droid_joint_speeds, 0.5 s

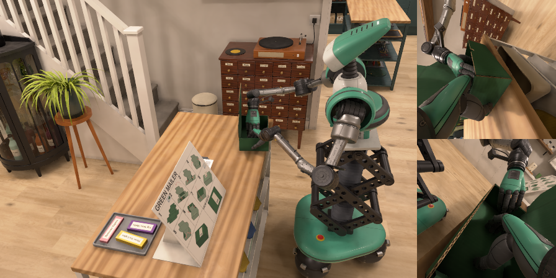R joints 57 30 -51 87 85 -80 -60, 491 -53 816, 1 0 -100, -18 98 0, 71, tips 17 2 124, 22 92 125, 5 85 124, -13 92 122, -28 92 108. L joints 23 43 -31 122 51 -54 -51, 481 95 828, 56 0 -83, -10 99 -6, 6, tips 15 -37 123, 21 -58 125, 4 -58 125, -13 -59 121, -28 -62 109. Torso joints 221. Base. Camera 247 1603 1884, 25 -80 -55, -96 -26 -6

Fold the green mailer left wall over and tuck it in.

[0.02, 0.00, 0.01, 0.02, 0.01, -0.02, 0.03, 0.46, -0.002, 0.000, 0.000, -0.002, -0.002, 0.002, -0.001, 0.012, 0.001, 0.000, 0.000, 0.000, 0.000, 0.000, 0.000, 0.34, -0.13, -0.06, -0.23, 0.33, -0.51, 0.18, 0.76, 0.000, 0.022, -0.001, 0.000, -0.024, 0.001, 0.000, -0.023, 0.002, 0.000, -0.019, 0.000, 0.000, -0.020, 0.000, 0.001, 0.000, 0.000, 0.000]
